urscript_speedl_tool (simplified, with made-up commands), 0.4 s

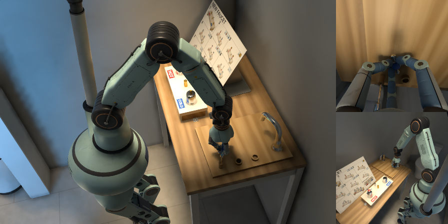R 104 1279 909, 0 100 0, 99 0 -16, 14, tips 0 -6 145, 17 9 146, -17 9 146. Base. Camera 1323, -7 75 66, 100 9 0

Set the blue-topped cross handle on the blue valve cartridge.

speedl(in_tool([0.066, -0.045, -0.107, 0.00, 0.01, -0.35]), a=5)
rq_move(255)
set_thumb([0.000, 0.000, 0.000])
set_index([0.000, 0.000, 0.000])
set_middle([0.003, -0.002, -0.001])
set_base([0.000, 0.000, 0.000])
